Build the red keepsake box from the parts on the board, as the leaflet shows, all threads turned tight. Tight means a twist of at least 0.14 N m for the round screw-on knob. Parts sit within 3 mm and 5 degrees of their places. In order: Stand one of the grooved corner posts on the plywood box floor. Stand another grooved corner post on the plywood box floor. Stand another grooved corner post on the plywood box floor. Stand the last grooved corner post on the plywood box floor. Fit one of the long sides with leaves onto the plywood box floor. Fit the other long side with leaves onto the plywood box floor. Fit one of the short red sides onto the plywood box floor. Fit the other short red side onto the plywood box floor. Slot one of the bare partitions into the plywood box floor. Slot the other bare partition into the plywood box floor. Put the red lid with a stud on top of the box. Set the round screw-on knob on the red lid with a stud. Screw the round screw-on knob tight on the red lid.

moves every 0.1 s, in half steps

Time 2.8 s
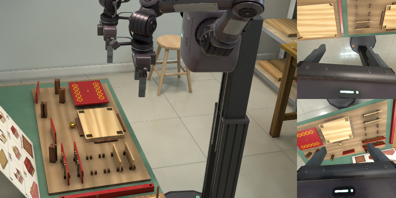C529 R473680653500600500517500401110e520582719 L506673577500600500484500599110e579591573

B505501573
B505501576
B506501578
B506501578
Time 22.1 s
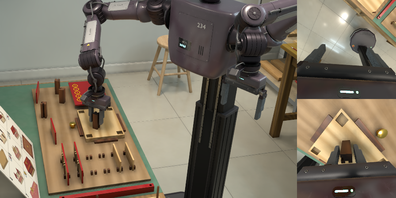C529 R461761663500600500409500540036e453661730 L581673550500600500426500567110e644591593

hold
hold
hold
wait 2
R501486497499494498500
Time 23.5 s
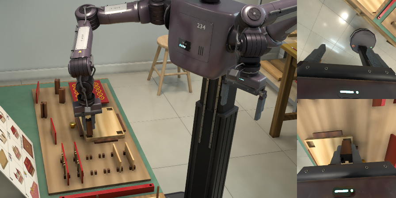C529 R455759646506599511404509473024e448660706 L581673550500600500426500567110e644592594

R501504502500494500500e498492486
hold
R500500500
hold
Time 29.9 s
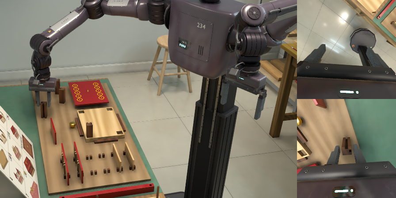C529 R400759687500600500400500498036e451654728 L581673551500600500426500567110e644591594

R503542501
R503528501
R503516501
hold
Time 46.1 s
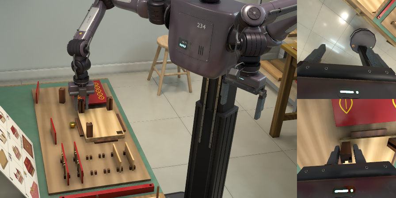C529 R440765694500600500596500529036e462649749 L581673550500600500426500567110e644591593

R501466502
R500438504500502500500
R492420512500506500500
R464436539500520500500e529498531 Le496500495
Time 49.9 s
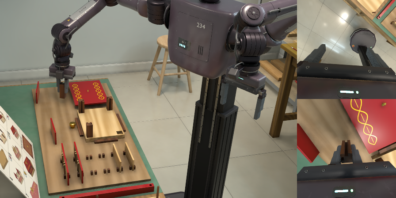C529 R416756720499600501599501483024e467647755 L581673551500600500426500567110e644592593

R553424456503488501500e529502527
R571438437503486501500
R582454426503484501500
R586470422503484501500
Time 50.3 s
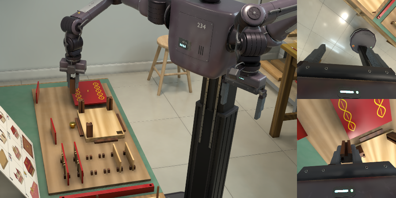C529 R432744706497600502600503495024e473647761 L581673551500600500426500567110e644592593

R590482421503484503500
R590488421503484503500
R591492422503482501500
R590494421503482501500
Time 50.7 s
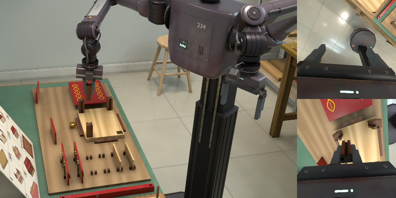C529 R449742690495600504600505506024e467647755 L581673550500600500426500567110e644592593

R588498421503484503500
R590502421503484503500e433504403
R590506421501484502500e435504382 Le497498499
R590512421501484502500e440500363
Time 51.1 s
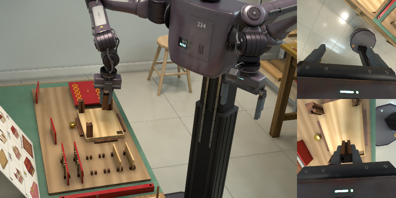C529 R469742672492600505598507519024e453648734 L581673550500600500426500567110e644591593

R587520424501486502500e454492339
R582530428501488502500e474498335
R557548450501490502500e495520376
R534564473500494500500
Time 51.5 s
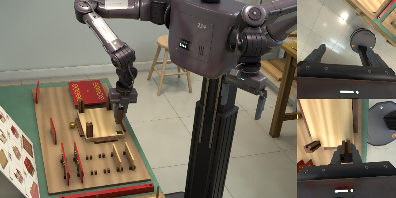C529 R486752656489599506595509529024e446650701 L582673550500600500426500567110e644591593

R514556492
R503536501
R500518504
R501506502
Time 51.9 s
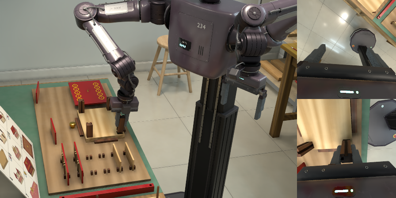C529 R487759656489599506595508529024e447655697 L581673551500600500426500567110e644592594

hold
hold
hold
R499500503
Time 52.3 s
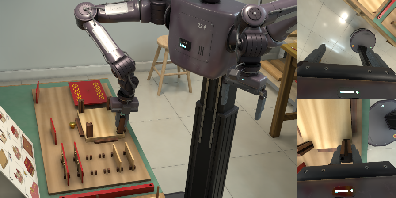C529 R487759656489599506595508529024e447655697 L581673550500600500426500567110e644592593

hold
hold
R501504502501500502500
R499508503499500503500
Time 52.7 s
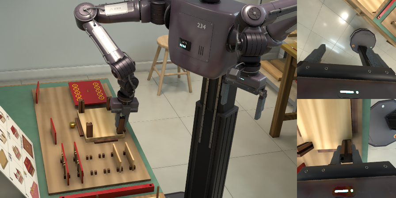C529 R487760656489599506595509529024e447655696 L581673550500600500426500567110e644592593

R499508503
R501506502
R503504501
R504502500
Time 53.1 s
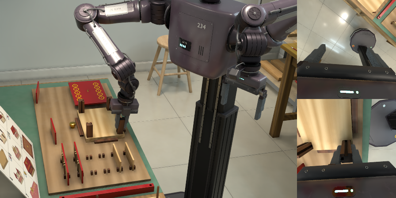C529 R487761656488599505595510529024e447656696 L581673550500600500426500567110e644592593

R506502499
R504502500
R502504499498500494500
R501506502493500490500
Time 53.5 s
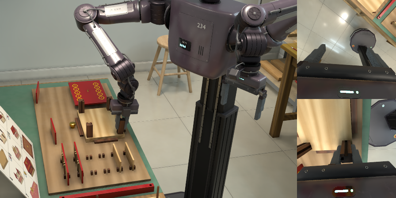C529 R487762656490599505595508529024e447657696 L581673550500600500426500567110e644592593

R497508503491500484500
R495510504491500484500
R497510503494500492500
R499510503
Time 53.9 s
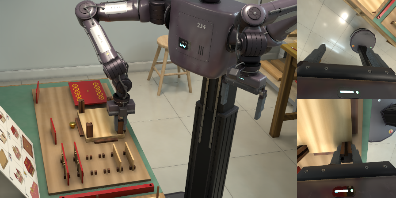C529 R486764656499600499596501529024e447656707 L581673551500600500426500567110e644592593

hold
hold
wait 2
R499502503500500500513
hold
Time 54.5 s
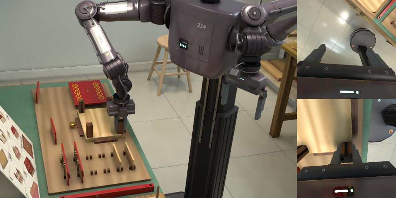C529 R486764656499600500596501529024e447657707 L581673550500600500426500567110e644592593

hold
hold
hold
R501500502
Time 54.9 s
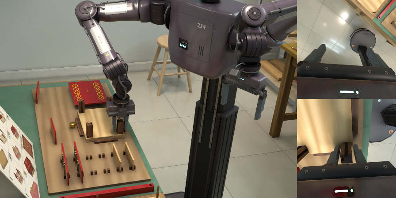C529 R486765656499600500596501529037e447657707 L581673550500600500426500567110e644592593

hold
hold
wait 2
R500500504
hold
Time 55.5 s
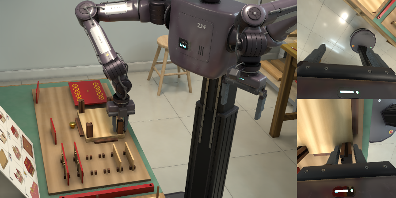C529 R486765656499600500596501529037e447657707 L581673550500600500426500567110e644592593

hold
hold
R501484502
R500466500500500500484
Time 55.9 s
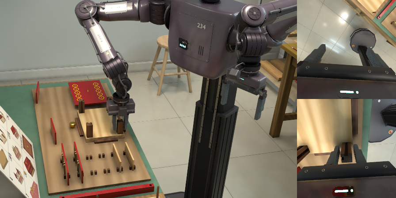C529 R486763657499600500596501529037e447656707 L581673550500600500426500567110e644592593

R498438496e496466506
R490420487e494456507
R464434457e495464489
R440462425e496476460
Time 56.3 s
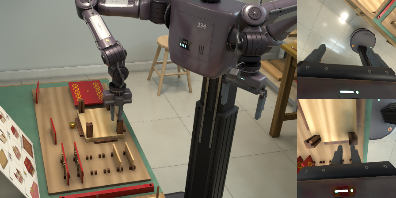C529 R480749649499600500596501529021e446649708 L582673551500600500426500567110e644591593

R431480408e498488444
R427490405e501490436
R428494407
R429496409
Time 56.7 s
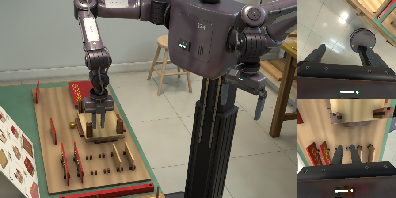C529 R464747628500600500596500529021e447646694 L581673550500600500426500567110e644592593

R431500410
R429502409e519504416
R426506408e528502408
R429510409
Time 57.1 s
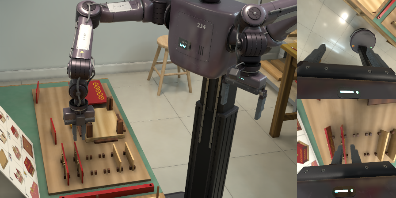C529 R448748607500600500596500529021e451647677 L581673550500600500426500567110e644592594

R439518422
R451526440500500500500
R467526464
R486524487
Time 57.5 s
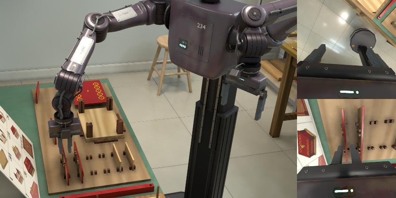C529 R439753594500600501596499530021e460652660 L581673550500600500426500567110e644592594

R494516501
R497506503
R500502504
hold
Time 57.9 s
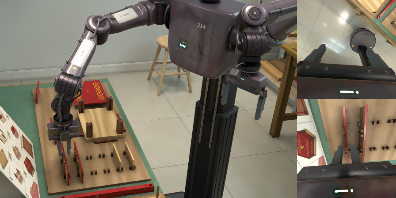C529 R438755594500600500596500530021e462654658 L581673550500600500426500567110e644592594

hold
hold
hold
hold
R501498506
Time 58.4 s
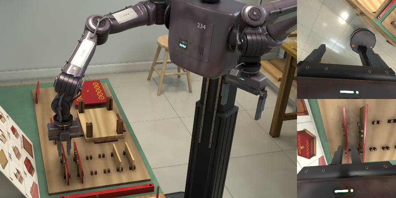C529 R438755594500600500596500529021e462654658 L582673550500600500426500567110e644592594

hold
hold
hold
R504506505498502501500
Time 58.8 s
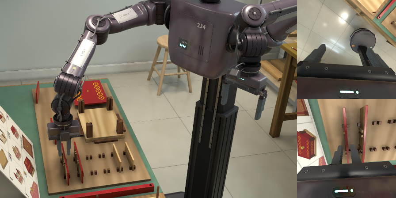C529 R438755595500600500596500529021e461654658 L581673550500600500426500567110e644592594

R504516505
R502530506499502498500
R499542503
R501546502
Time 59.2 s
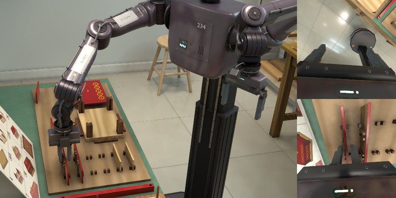C529 R438763595501600500596500528021e463659657 L581673550500600500426500567110e644592594

R502540504
R502526504
R502514504
R502506504
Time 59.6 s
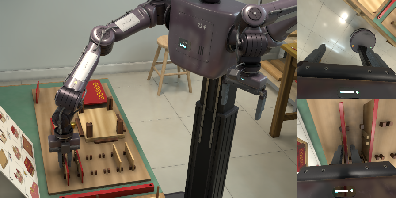C529 R438769594500600500596500528021e467663655 L582673550500600500426500567110e644592594

hold
hold
R502498506500500500480
hold
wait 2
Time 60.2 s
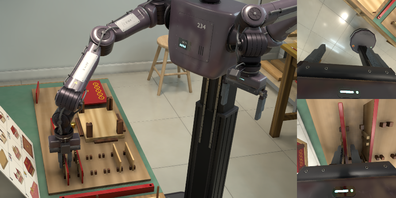C529 R438769595500600500596500528017e467664655 L582673550500600500426500567110e644592594

R500498504
hold
hold
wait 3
R502482504
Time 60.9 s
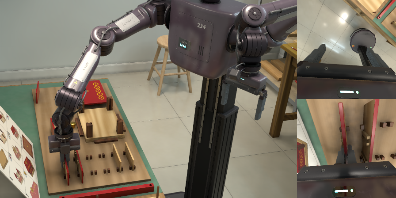C529 R438769595500600500596500528005e467664655 L582673550500600500426500567110e644592594

R502464506500496500500
R501438513500476500500
R502418521500450500500e465432530
R505414542500428500500e458418544
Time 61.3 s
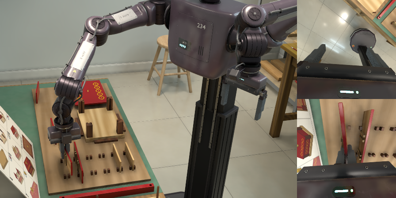C529 R438756596500600500589500546005e460653660 L581673550500600500426500567110e644592594

R509426563500414500500
R510444576500408500500
R510462585502406499500
R511476587502404499500e477468573
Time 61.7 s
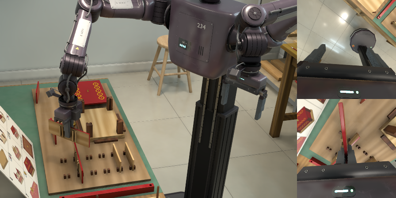C529 R440744612499600500538500592005e451638677 L582673550500600500426500567110e644592594

R512484584502402499500e478488577
R512490584502400499500e483492577
R509492583500400500500e487498577
R512494584500402500500e492508577
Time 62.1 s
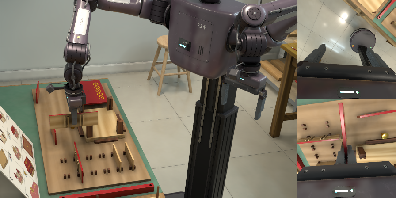C529 R443741630499600500464500593005e447636695 L581673550500600500426500567110e644592594

R513496586500402500500e497506580
R511498587500402500500e501514584
R511500589502402499500e505520585
R512504590502404499500e513524592
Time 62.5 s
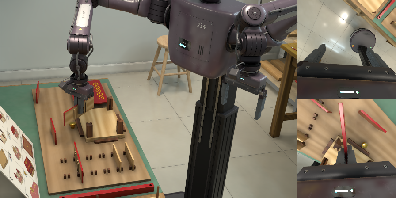C529 R445741649499600500410500543005e448638716 L581673550500600500426500567110e644591593

R511508593500408500500e521522591
R513512586500420500500e525522585
R511516571500436500500e524522568
R508520549501456502500
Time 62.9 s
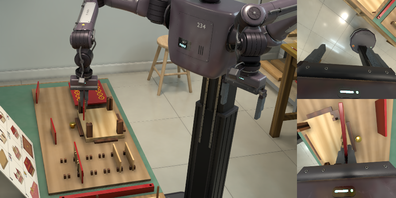C529 R447744668500600499401500484005e453644735 L581673551500600500426500567110e644591593

R504520524501474502500
R502514510502488499500
R502506504500496500500
R503500501500498500500
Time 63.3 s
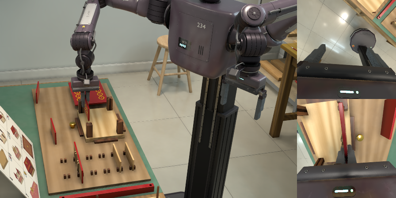C529 R448747671499600500404499471005e454645737 L581673550500600500426500567110e644591593

hold
hold
hold
hold
hold
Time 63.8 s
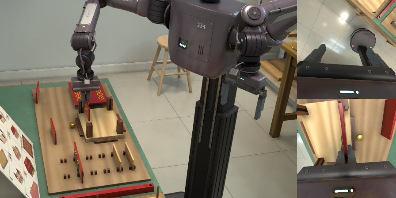C529 R448747671499600500404499471005e454645737 L581673550500600500426500567110e644591593

R502498499
R501500497
hold
R502498499
hold
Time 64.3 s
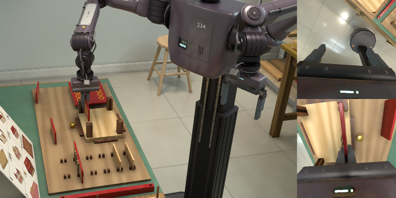C529 R448747671499600500404500471005e454645737 L581673550500600500426500567110e644591593

hold
R503504501
R502508499499498498500
R500512500
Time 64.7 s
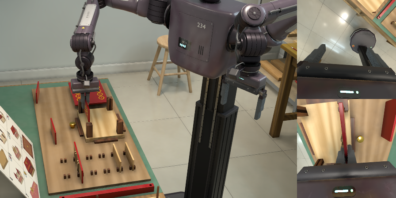C529 R448748670500600500405500470005e454645736 L581673550500600500426500567110e644591593

R501516502e495508493
R502524504e497510493
R501530502e495510487
R503534501
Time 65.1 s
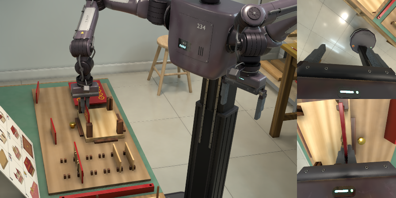C529 R448755670500600500405500470005e453647734 L581673550500600500426500567110e644592594

R503538501
R503536501
R503532501
R501522502
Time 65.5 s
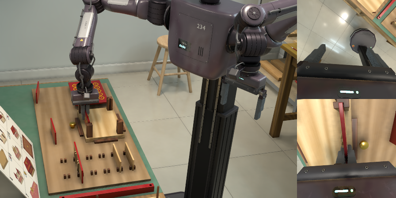C529 R448763670500600500405500470005e452649731 L581673550500600500426500567110e644592594

R501514502
R503506501e500508496
R503502501e502512499
hold
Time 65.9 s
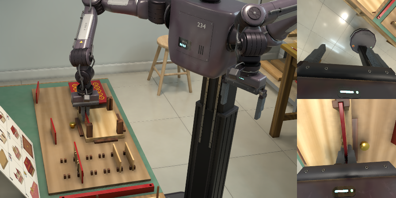C529 R448764670500600500405500470005e452650730 L581673550500600500426500567110e644591593

hold
hold
R501502502500500500515
hold
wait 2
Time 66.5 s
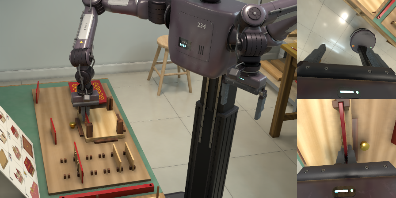C529 R448764670500600500404500470012e452651731 L581673550500600500426500567110e644591593

hold
hold
hold
hold
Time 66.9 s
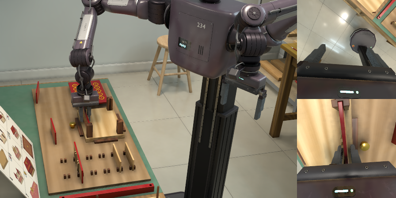C529 R448764670500600500405500470020e452651730 L581673550500600500426500567110e644591593

hold
R502482499
R501464497
R502440490
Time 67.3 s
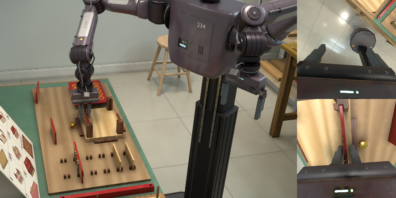C529 R448761670500600500404500470020e452650732 L581673550500600500426500567110e644591593

R504426472
R505446430
R506476391
R504492372
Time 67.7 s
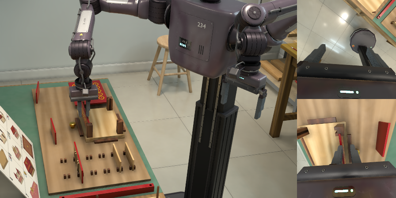C529 R448749656500600500405500470020e449648722 L581673551500600500426500567110e644591593

R504496372500502500500e481498369
R508496375
R507496378
R507502378
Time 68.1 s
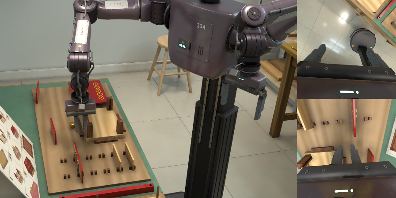C529 R449749627500600500404500471020e447648694 L581673550500600500426500567110e644592594

R507506378
R506510391
R504514412
R502516443
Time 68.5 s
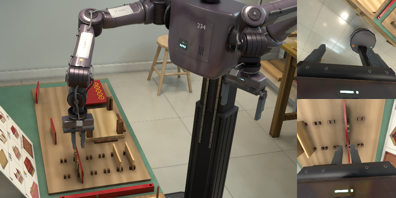C529 R450752602500600500404501471020e454652670 L581673550500600500426500567110e644592594

R502518473
R499512492
R498504501
hold
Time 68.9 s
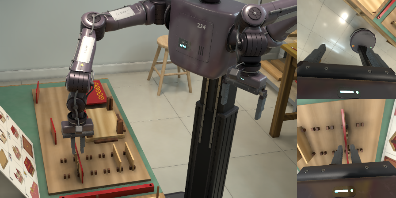C529 R450754598500600500404500471020e457654665 L581673550500600500426500567110e644592594

hold
hold
R502500504
hold
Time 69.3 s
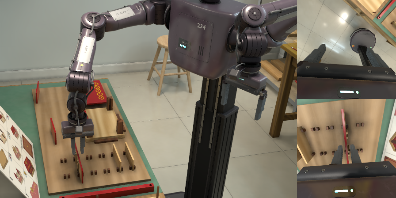C529 R450755598500600500404500471020e457654665 L581673550500600500426500567110e644592594

R501500506
hold
hold
hold
